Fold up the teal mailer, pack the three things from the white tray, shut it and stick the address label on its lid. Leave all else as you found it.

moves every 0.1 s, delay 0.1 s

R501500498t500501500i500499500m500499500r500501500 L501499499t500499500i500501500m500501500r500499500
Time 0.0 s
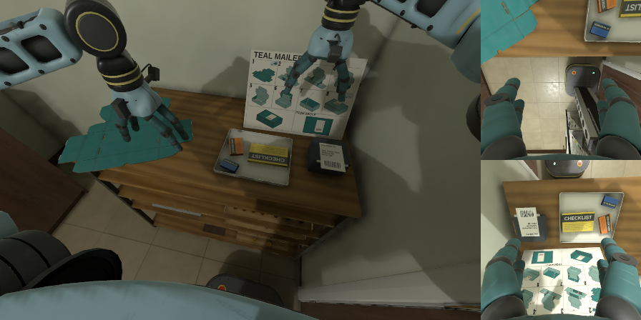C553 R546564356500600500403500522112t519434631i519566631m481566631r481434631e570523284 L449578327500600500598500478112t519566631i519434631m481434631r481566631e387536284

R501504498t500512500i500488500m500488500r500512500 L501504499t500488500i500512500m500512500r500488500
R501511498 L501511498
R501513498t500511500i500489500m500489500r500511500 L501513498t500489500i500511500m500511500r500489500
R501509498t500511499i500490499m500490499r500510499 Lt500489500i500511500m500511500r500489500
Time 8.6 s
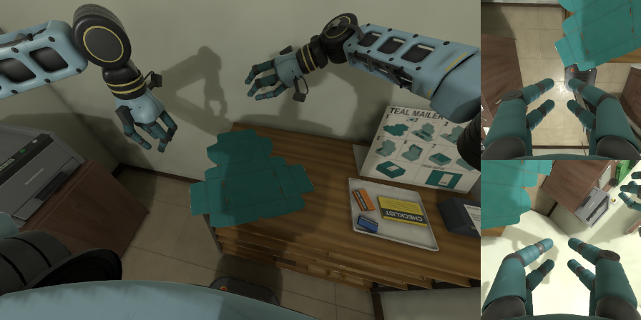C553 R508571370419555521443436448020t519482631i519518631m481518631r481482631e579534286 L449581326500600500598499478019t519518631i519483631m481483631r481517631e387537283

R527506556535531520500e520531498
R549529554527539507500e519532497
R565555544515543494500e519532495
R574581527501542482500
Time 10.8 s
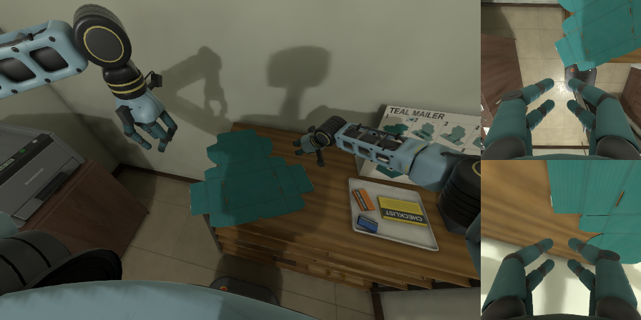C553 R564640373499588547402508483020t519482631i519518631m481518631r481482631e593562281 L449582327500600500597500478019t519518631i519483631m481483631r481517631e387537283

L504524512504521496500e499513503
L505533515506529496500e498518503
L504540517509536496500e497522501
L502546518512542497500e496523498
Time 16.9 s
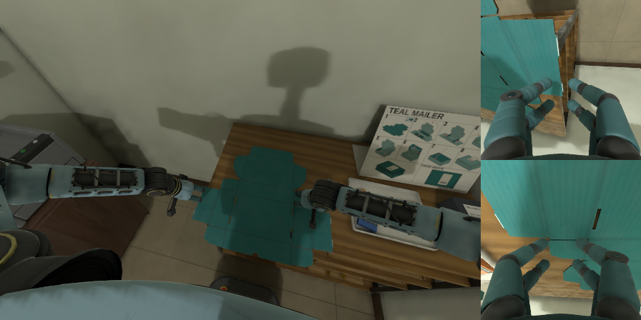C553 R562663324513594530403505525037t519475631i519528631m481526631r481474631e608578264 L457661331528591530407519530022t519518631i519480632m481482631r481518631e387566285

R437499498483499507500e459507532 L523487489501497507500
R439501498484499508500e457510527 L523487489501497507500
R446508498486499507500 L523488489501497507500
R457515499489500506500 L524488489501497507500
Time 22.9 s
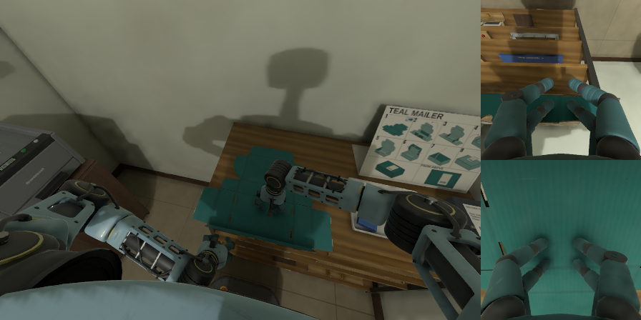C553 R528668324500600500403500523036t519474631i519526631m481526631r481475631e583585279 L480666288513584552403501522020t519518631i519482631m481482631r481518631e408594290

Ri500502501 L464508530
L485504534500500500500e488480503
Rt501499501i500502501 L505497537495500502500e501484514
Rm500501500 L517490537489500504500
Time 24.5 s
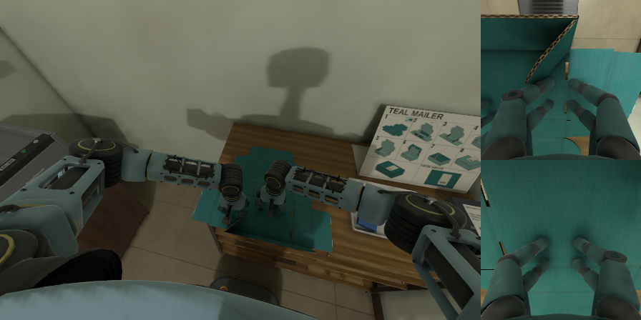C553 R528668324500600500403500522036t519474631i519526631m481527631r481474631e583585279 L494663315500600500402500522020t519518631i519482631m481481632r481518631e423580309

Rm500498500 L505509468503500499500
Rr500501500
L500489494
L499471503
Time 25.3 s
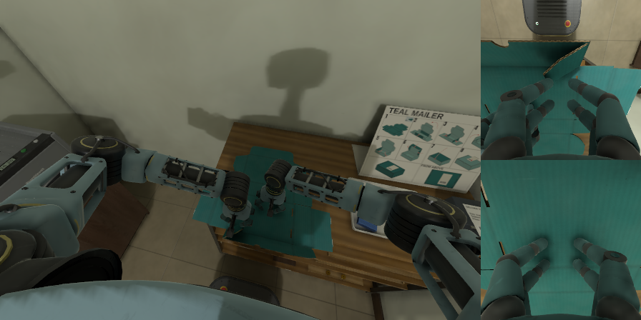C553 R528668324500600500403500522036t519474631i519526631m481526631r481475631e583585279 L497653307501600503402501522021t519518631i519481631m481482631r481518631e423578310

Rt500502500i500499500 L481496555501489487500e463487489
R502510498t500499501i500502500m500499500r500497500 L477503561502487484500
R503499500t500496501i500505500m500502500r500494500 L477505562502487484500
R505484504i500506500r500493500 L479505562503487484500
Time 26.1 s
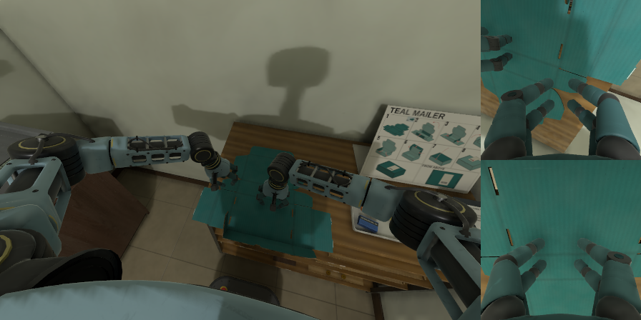C553 R530662328500600500403500523046t519469631i519531631m481529631r481469631e584582279 L486650343530595511405531498020t519518631i519482631m481482631r481518631e406573302

R523505543t500505500i500495500r500505500 L500513562508490487500e517510506
R519514535t500501500i500498500m500498500r500501500 L502513562508490487500
R512521522t500509498i500486497m500486497r500514497 L502513562508490488500
R507523510t500502500i500497500m500497500r500502500 L502513561508490488500
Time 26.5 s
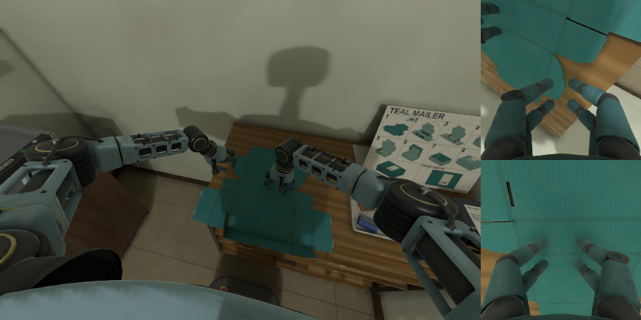C553 R538664343500600499402500522039t519473631i519528631m481527631r481472631e577582282 L486654365542588522411545490020t519518631i519482631m481482631r481518631e411576303

R503518502m500501500 L502510546507492491500
L501506525
Rt500497501i500504501m500506501
Ri500505501m500506501r500496501
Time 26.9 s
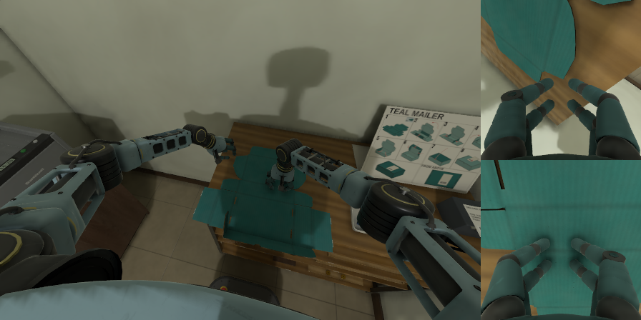C553 R539668347500600500402500522029t519477630i519522630m481522630r481477630e571584283 L486658383550581532418556486020t519518631i519482631m481482631r481518631e421583306

Rt500496501 L502501501
Ri500506502m500507502r500495502
Rt500495502m500507502 L503506500
Rt500494502i500507502m500508502r500494502 L505515499500499500500
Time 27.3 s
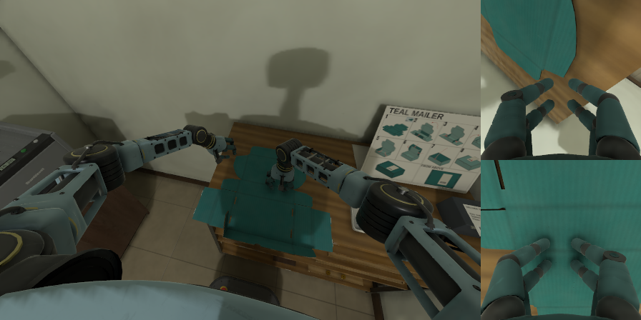C553 R539668347500600500402500522029t519477630i519523630m481522630r481477630e571584284 L486658384549580534419556486020t519518631i519482631m481482631r481518631e421583307

Ri500508502m500508502r500493502 L507522498
Rt500493502m500508502 L508525498
Ri500509502m500509502r500493502 L509520497
Rt500493502r500492502 L512511497
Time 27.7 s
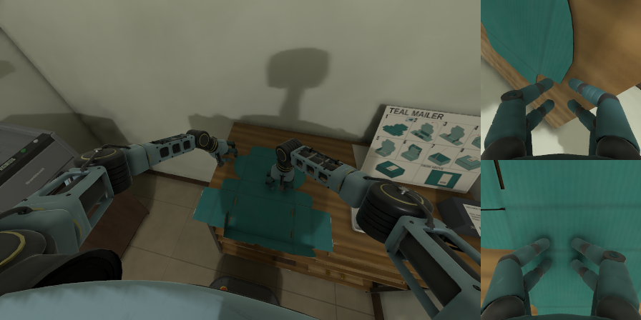C553 R539668347500600500402500522030t519477631i519523630m481524631r481477631e571584284 L488664383549580534419556485020t519518631i519482631m481482631r481518631e425586306

Rt500492502i500509502 L514504497
Ri500509502m500509502 L516502497
Rr500492501 L513500497
Rm500508501r500492501 L510496497t500503502
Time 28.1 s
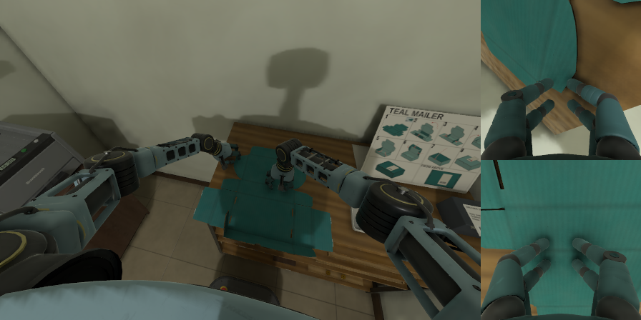C553 R540668347500600500402500522033t519476631i519525631m481525631r481476631e571584284 L492666383549580534419556485018t518516630i519482631m481482631r481518631e429588307

Rt499492501 L509495498
Ri500509501 L508493498t501501501
R503510498 L507491498500500498500t502498500
Rt500493501 L507488498501500497500
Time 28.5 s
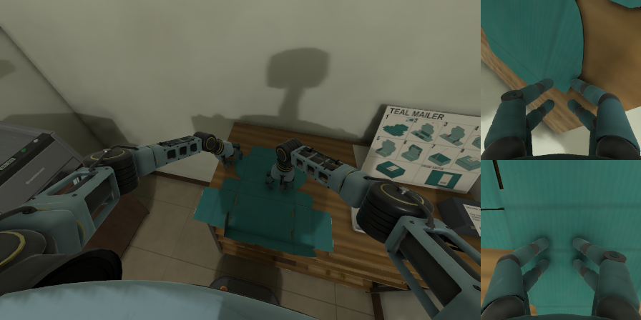C553 R540668347500600500402500522034t518474631i519525631m481527631r481473631e572584284 L493665382549580534418556485025t517523632i519482631m481482631r481518631e429586307

Rm500506501 L509485497501501495500t502493498
Rr500495501 L512483496501501494500t502491498e492494501
L518481495501501493500t502489497
Rt500495501i500506502m500505501 L523480493502501492500t502487497
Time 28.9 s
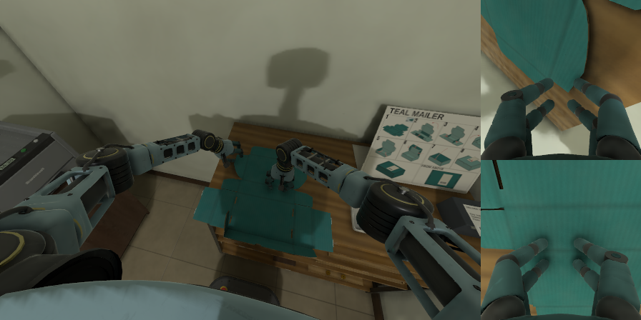C553 R540668347500600500402500522037t518473631i519527631m481527631r481472631e572584283 L495660382552578535420559487028t518526633i519482631m481482631r481518631e426585307

Rt500503499i500495499m500494499r500506499 L523483494502502491500t500498499
Rt500509497i500485496m500485496r500514496 L525488493502502491500t499502500
Rt500513496i500478493m500478493r500521493 L527495493502502492500
Rt500512497m500480494 L529501493502501494500
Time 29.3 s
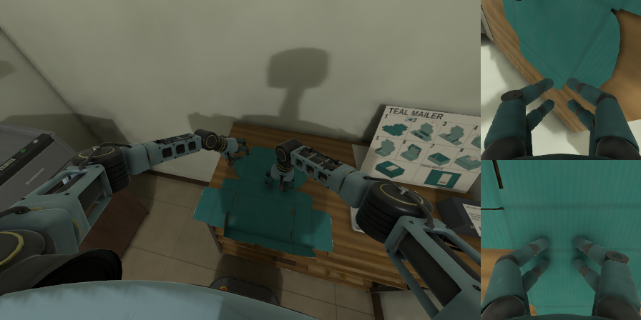C553 R539668347500600500402500522035t518476630i519527631m481525631r481474631e571584284 L502654380560572536426566490018t519516630i519482631m481482631r481518631e424585307

Rt500493503i500504503m500509503r500495503 L527509493
Rt500488505i500514505r500486505 L524517493
Rt500485506m500516505 L519525494
Rt500485504i500514503m500514503r500487503 L517529496
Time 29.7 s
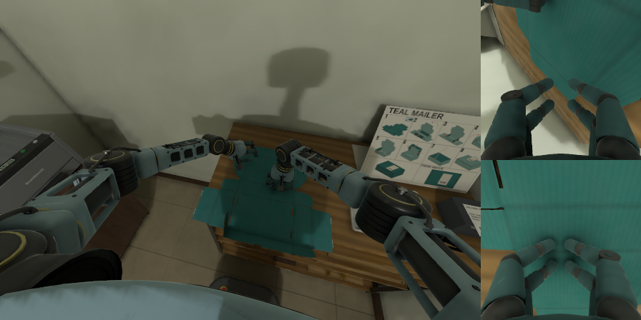C553 R539669347500600500402500522016t518483628i519515628m481515628r481485628e570584283 L511656377564568536429570492019t519517631i519482631m481482631r481518631e429588306

Rt500485504i500513503m500513503r500488503 L513523497
Rt500485503i500512502m500512502r500489502
Rt500485503i500511502m500511502r500490502 L502489502
Rt500485503i500509502r500491502 L497465506e482480511
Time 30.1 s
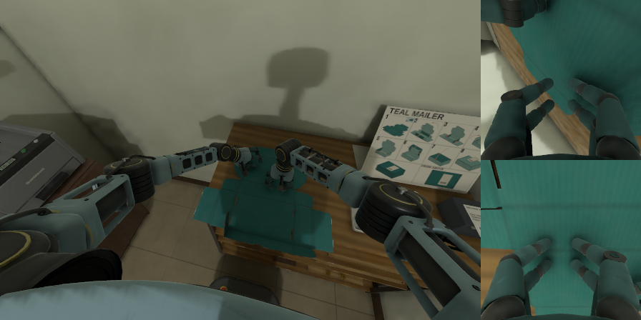C553 R539668347500600500402500522030t518478631i519524631m481524631r481476631e571584283 L516664376564568536430571492020t519517631i519482631m481482631r481518631e437592305

Rt500485502 L491451506499500501500e471472512
L484452501498501502500e467471510
Rm500504501r500494501 L473466490496502504500e462476502
Ri500505501 L461483479494504506500e457481495
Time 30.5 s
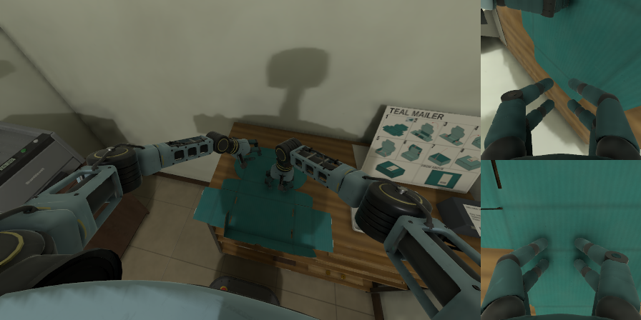C553 R539668347500600500402500522039t519473631i519528631m481529631r481473631e571584284 L513651378563569536429570491020t519517631i519482631m481482631r481518631e429585308

Rm500503501r500495501 L452498470492504508500
Rt500492501i500504501m500502501 L447506467491505508500
Ri500503501m500501501 L448514468491504509500
Rt500493501r500496501 L451522470492504509500
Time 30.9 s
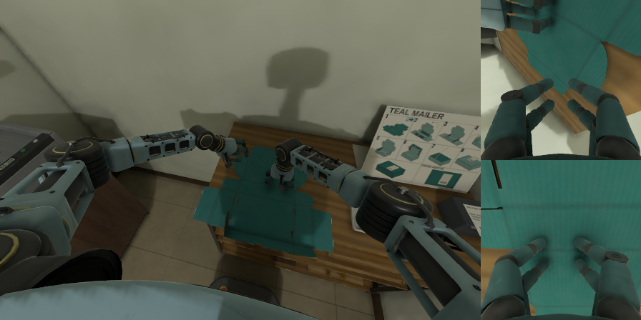C553 R539668347500600500402500522040t519471632i519528631m481529631r481473631e571583284 L498648369559576529424564489020t519517631i519482631m481482631r481518631e414579305

Rt500494501i500503501m500500501 L453531472493504509500
Rt500495501i500502501r500497500 L455535474494503508500
Rm500499500 L466529480495502507500
Rt500496501r500498500 L481517488
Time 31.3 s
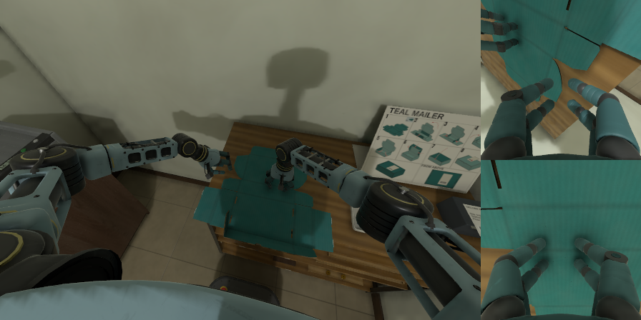C553 R539668347500600500402500522040t519471631i519528632m481528632r481473632e571584284 L481657359552583520417555488020t519517631i519482631m481482631r481518631e405578299

Rt500497501i500501501m500498500
hold
Rt500498501m500497500r500501500
Rt500499501i500499500m500496500
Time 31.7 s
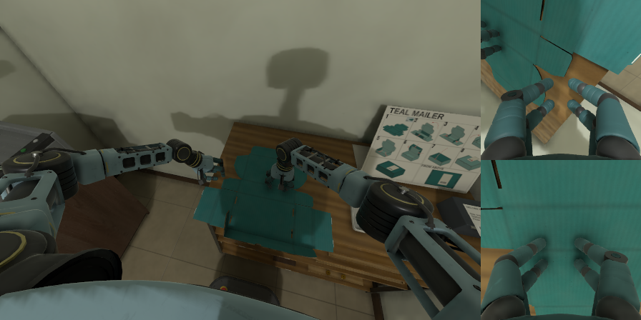C553 R539668347500600500402500522040t519471632i519528632m481529632r481472631e571584284 L476661356549585517415552487020t519518631i519482631m481482631r481518631e403578298

Rr500501500
Rt500500501m500495499r500502500
Ri500498500m500494499 L502500500
Rt500501501m500493499r500502500
Ri500496500r500502500
Rt500501500m500499500r500502500
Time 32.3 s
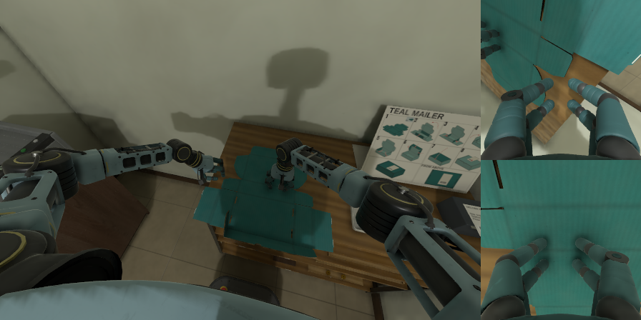C553 R540668347500600500402500522040t519472632i519529632m481524631r481473631e571583284 L476661356549585517415551487020t519518631i519482631m481482631r481518631e403578298

Ri500494500m500502500
Rr500502500
Rt500502500i500493499 L504500506501500500500
Ri500492499 L512500523503498499500
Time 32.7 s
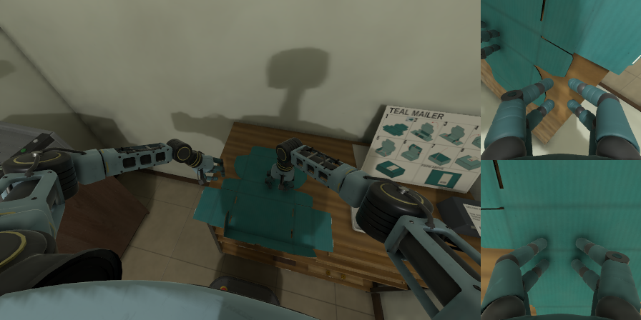C553 R539668347500600500402500522040t519473631i519529631m481524631r481474631e571583284 L476661356549585517415551487020t519518631i519482631m481482631r481518631e403578298

R502511498m500501500 L520499541506495498500e527507516
Ri500491499 L525499553508494498500e537509520
R502512498t501503500i500491499r500503500 L527499555509493498500e542509520
Ri500490499 L525503551508494498500
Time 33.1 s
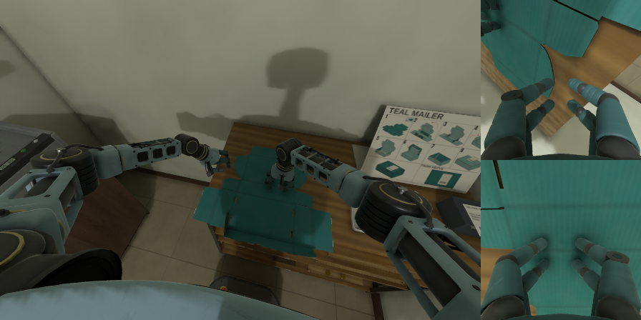C553 R540668347500600500402500522039t519473631i519529631m481525631r481474631e571584284 L482661370550583525417554486020t519518631i519482631m481482631r481518631e410580302

L522508542507494499500
Rt500503500i500489499 L517517526
Rt500504500 L513521512
L512517502
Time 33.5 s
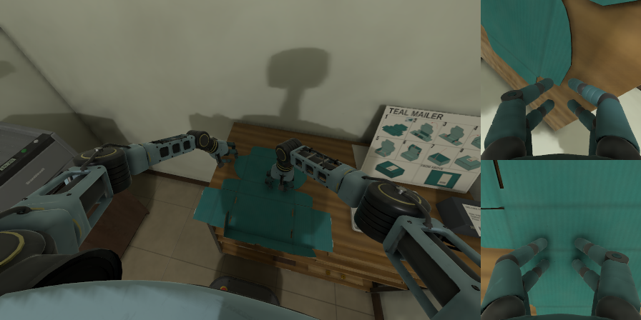C553 R539668347500600500402500522038t519473631i519527631m481525631r481474631e570584284 L488664383550580533419556486020t519518631i519482631m481482631r481518631e424585307

Ri500489499m500501501 L513508499
L515504498t500503501
Rt500505500 L514503498t500504502
Rr500503500 L511503498t500505502
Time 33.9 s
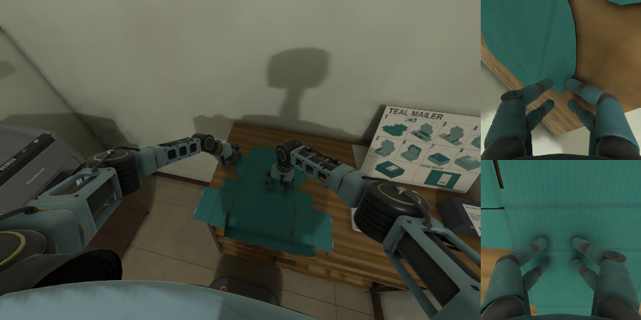C553 R540668348500600500402500522033t519473631i519522631m481525631r481474631e570584284 L492667383549580534419556486018t518516629i519482631m481482631r481518631e430587307

Ri500496500 L510504499t500504502
Rt500505500i500504501 Lt501503502
Ri500508501m500501501
Ri500509501 Lt501502502
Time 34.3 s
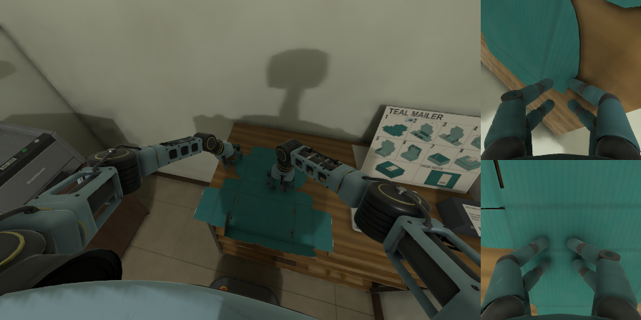C552 R540668348501600501402501522027t519474631i519517630m481526631r481476631e571584285 L493666383549581534418555486021t518519630i519482631m481482631r481518631e431587308

Rt500505500i500510501r500501500 L507505499
Ri500509501 L508501499t502501502
Ri500508501 L509498499t502501502
Ri500507501m500500501r500499500 L509496499
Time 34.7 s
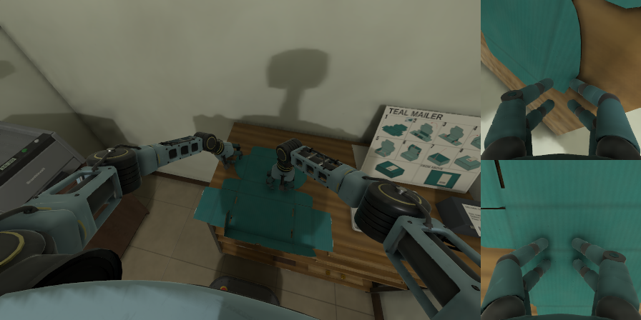C552 R540668348501600500402501522033t519474631i519524631m481526631r481476631e571584284 L493665383548581534418555486023t518521632i519482631m481482631r481518631e430586308

Ri500507501 L508495498t502497500
L508492498501500497500t502495499
Rm500499501 L509488497501500495500t502492498
Rr500498500 L511484497501501494500t502489497
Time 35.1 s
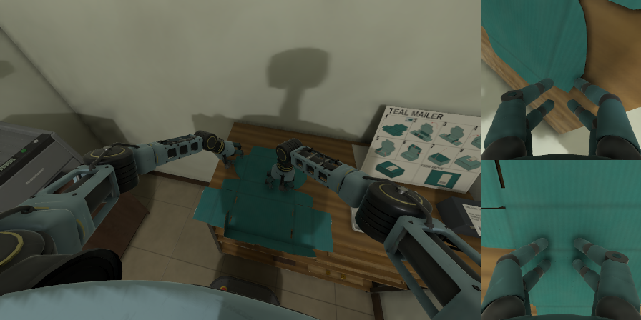C553 R540668347501600500402501521036t519474631i519527631m481526631r481476631e571584284 L494663382549580534418556487029t518527634i519482631m481482631r481518631e429585308

Ri500504501 L513484496501501494500t502487497
L512489496500501495500t502484496
Ri500503501 Lt502483495
L510499497t502482495
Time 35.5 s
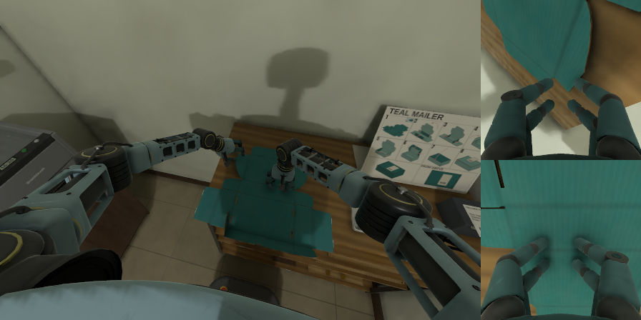C553 R541668347501600500402501521037t519474631i519527631m481525631r481474631e571584284 L496658382553577535420560489028t518526633i519482631m481482631r481518631e426584308

Rt499506499 Lt502483495
Lt502485496
Ri500502501
Lt502496500
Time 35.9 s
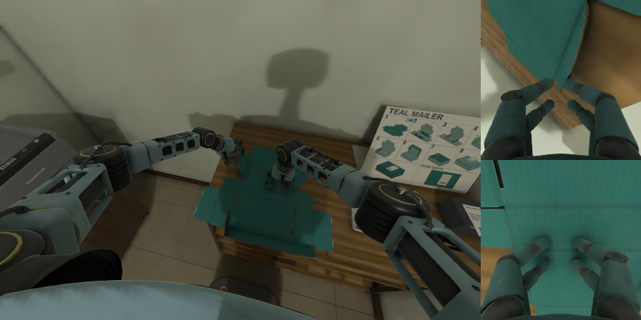C553 R540668348500600500402500522035t518475631i519527631m481525631r481474631e571584284 L496657382554577534421560489010t519508627i519482631m481482631r481518631e425584308

Lt501503502
L504505500500499499500t501509505
Ri500501501 Lt501512506
Rt500503500 Lt501515507
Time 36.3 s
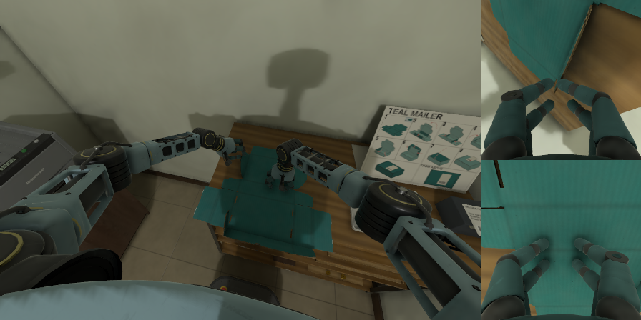C553 R540668348500600501402500522035t518476631i519527631m481525631r481474631e571584284 L497657382555576534422561488005t520503625i519482631m481482631r481518631e425584308

Lt500518507
Rm500501501 Lt500519507
Ri500501501 Lt500519506
Ri500501501r500501500 Lt500515504
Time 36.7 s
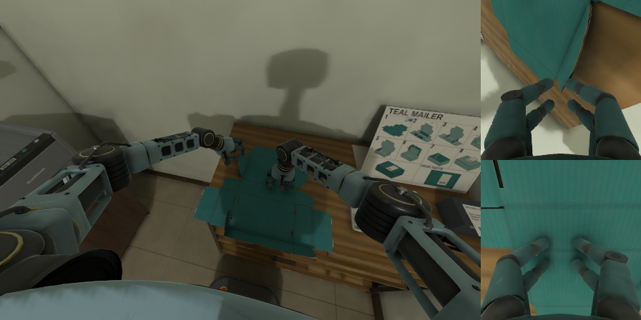C552 R540668348500600500402500522035t518475631i519526631m481525631r481474631e571584284 L496657382555576535422561488019t519517631i519482631m481482631r481518631e425584308

Ri500501502r500501501 Lt501508502
Ri500501502 Lt502499500
Rr500502501 Lt502493499
Rt500502500m500503501 Lt503489499
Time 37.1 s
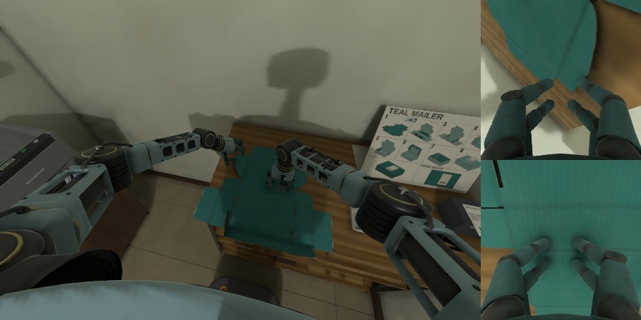C553 R540668347500600500402500522033t518477631i519526631m481524631r481473631e571584284 L496658382554577535421561488035t517533634i519482631m481482631r481518631e425584307

Rt500500501 Lt503486498
Lt503485497
Rt500498500m500504501r500503500 Lt503484497
Rt500498500 Lt502484496
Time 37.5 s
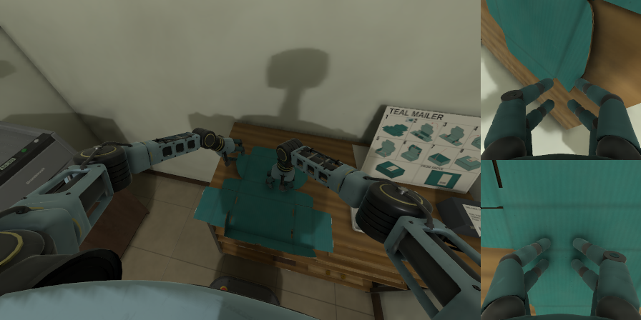C553 R540668347500600500402500522031t518478631i519525631m481524631r481473631e572584284 L496658382554577535421560489028t518526633i519482631m481482631r481518631e426584308

Rt500497500m500505501r500504500 Lt502485497
Lt502488497
Rt500497501r500505500 Lt502492498
Rr500506500 Lt501497500
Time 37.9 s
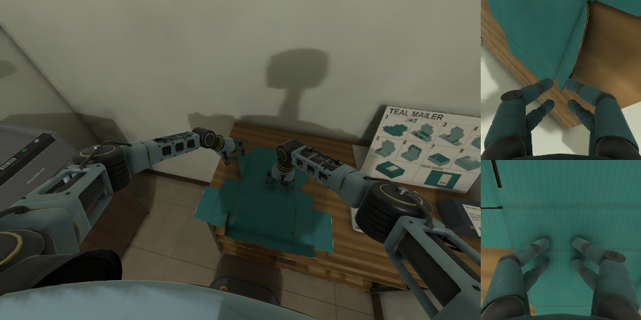C553 R540668348500600501402500522032t518476631i519525631m481525631r481472631e572584284 L496657382554577535421561488012t519510628i519482631m481482631r481518631e425584308

Rt500497501i500503502 Lt501503502
Ri500503501m500504500 L509503499500500498500t501508504
Rt500496501 L515497498501500496500t501511505
Rt500495501m500504500r500506499 L522493495502501494500t500513506e500500501
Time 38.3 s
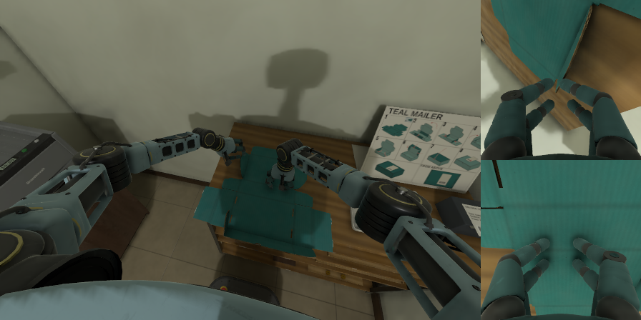C552 R540668348500600501402500522033t518476631i519526631m481526631r481473631e571584284 L497657382555576534422562488008t520506626i519482631m481482631r481518631e425584308

L528493494503501492500t500515506
Rm500502500 L531497493503502492500t500515506
Rt500494500 L531503493502501494500t500516505
Rt500494501m500501501 L529511493502501496500t499516504
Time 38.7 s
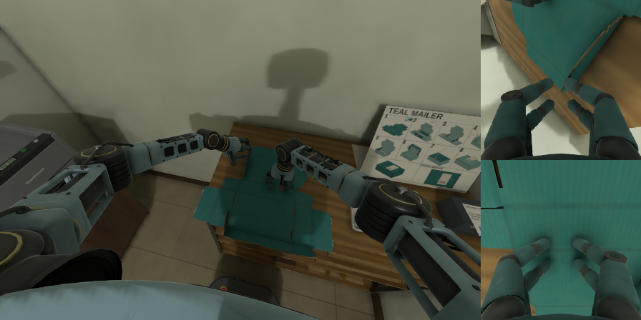C553 R540668348500600500402500522033t518476631i519526631m481528631r481476631e571584284 L506653380562570535428569491014t520512630i519482631m481482631r481518631e425584308

Rt500493501 L526520494t499516504
Rm500500501r500502500 L521528496t499515503
L519532497t499512502
Rm500500501r500501500 L515528497t499505500
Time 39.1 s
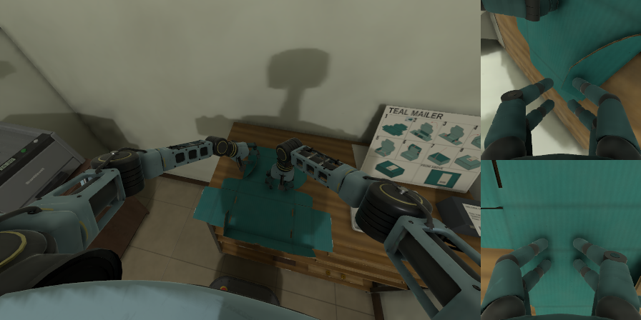C553 R539668347499600500402499522035t518474631i519525631m481527631r481477631e571584284 L514659378564568536430571493027t519525633i519482631m481482631r481518631e431588307

L509519498t500502500
Rm500500501 L504501500t500501500
Rr500500501 L501478504t501503501
Rt501497502 L496459506e475474512
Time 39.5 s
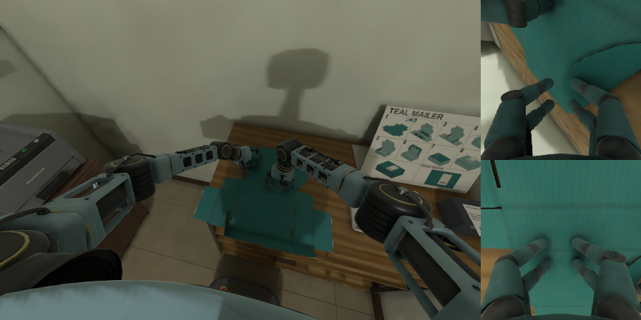C553 R540668348499600501402499522035t518473631i519524631m481526631r481476631e571584284 L516662377564568536429571493024t518522632i519482631m481482631r481518631e437591306

Ri500505501r500499501 L487451503499500501500t501500501
L476461494497502503500t501498500
Rm500499500r500497501 L463479483494503506500t501496500
L453494473492504507500t500495498
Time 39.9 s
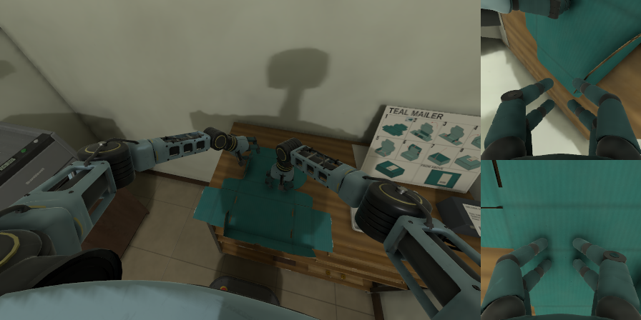C553 R539668347500600500402500521035t519474631i519525631m481526631r481477631e570584284 L511648377563570535428569492025t519523633i519482631m481482631r481518631e427583309

Ri500505501r500497501 L448504468491504508500
Rt500497501r500496500 L447511468491504509500t499497499
L449520470492504509500t500499500
Rm500499500r500495500 L451528472493504509500
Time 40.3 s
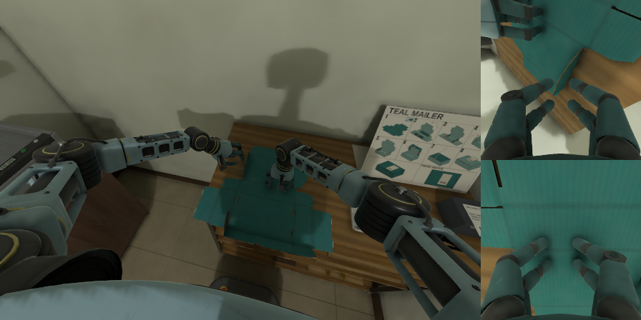C553 R539668347500600500402500521035t519474631i519525631m481526631r481476631e570584284 L493649366557578525422561489021t519519631i519482631m481482631r481518631e412578305

L453535473494503509500e479498486
L461532478495503508500
Ri500506501m500498500 L476521486
Rr500498501
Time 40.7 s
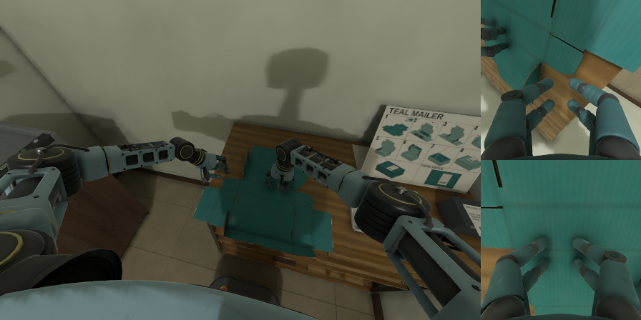C553 R540668347500600500402500521035t519474631i519525631m481526631r481473631e570584284 L478660357550584518416553488020t519518631i519482631m481482631r481518631e404577300

L499502499499500501500
Rr500499501
hold
Rt500498502i500506502 L502503501
Rm500497501r500499501 L503509501
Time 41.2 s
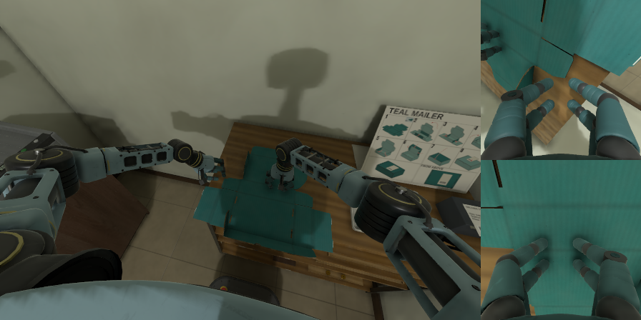C553 R540668347500600500402500521035t519474631i519525631m481527631r481474631e570584284 L476661357549585517415552488020t519518631i519482631m481482631r481518631e404577299

L505516500
Rm500496500 L506519500
Ri500506501r500499500 L508517499
L510510499
